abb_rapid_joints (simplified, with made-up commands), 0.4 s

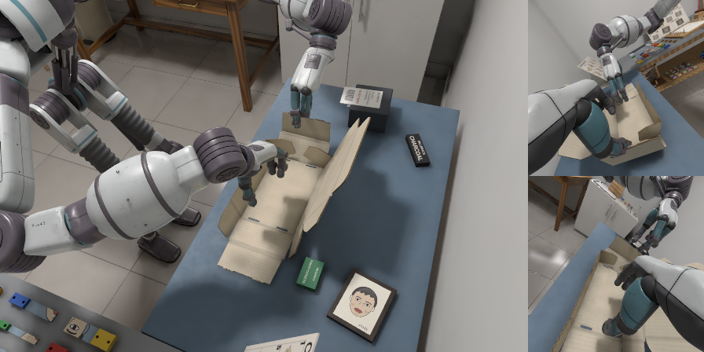R joints 74 53 -47 108 87 -70 -40, 673 -185 102, 10 -1 -99, 16 99 1, 83, tips 21 6 153, 30 110 154, 6 110 154. L joints 86 39 -56 100 96 -66 -35, 698 16 161, -2 -21 -98, -10 97 -20, 37, tips 22 -18 151, 22 -97 150, 9 -55 92. Torso joints 434. Base. Camera 973 -712 881, -31 55 -78, 91 40 -8
T_ROB_R: MoveAbsJ [74.1,52.6,-46.8,108.4,86.8,-70.1,-40.3], v10, fine, tool0;
T_ROB_R: g_MoveTo 83.2;
T_ROB_R: Set_thumb [21.0,6.4,153.1];
T_ROB_R: Set_index [30.3,109.7,154.1];
T_ROB_R: Set_middle [5.9,110.4,154.2];
T_ROB_L: MoveAbsJ [85.9,38.8,-56.0,100.4,96.2,-65.9,-34.5], v10, fine, tool0;
T_ROB_L: g_MoveTo 36.7;
T_ROB_L: Set_thumb [22.4,-18.4,151.3];
T_ROB_L: Set_index [22.3,-96.5,150.4];
T_ROB_L: Set_middle [8.6,-54.6,91.9];
Set_torso [433.7];
Set_base [0.0,0.0,0.0];

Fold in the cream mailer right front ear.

T_ROB_R: MoveAbsJ [64.6,66.8,-42.8,116.7,90.1,-59.4,-47.5], v300, fine, tool0;
T_ROB_R: g_MoveTo 88.9;
T_ROB_R: Set_thumb [21.2,3.4,152.8];
T_ROB_R: Set_index [30.2,112.4,154.1];
T_ROB_R: Set_middle [6.0,112.5,154.2];
T_ROB_L: MoveAbsJ [92.2,32.9,-62.2,95.6,91.7,-74.1,-25.0], v80, fine, tool0;
T_ROB_L: g_MoveTo 39.5;
T_ROB_L: Set_thumb [22.0,-17.9,149.6];
T_ROB_L: Set_index [21.5,-97.4,149.8];
T_ROB_L: Set_middle [8.6,-54.4,91.9];
Set_base [0.2,-0.2,0.0];
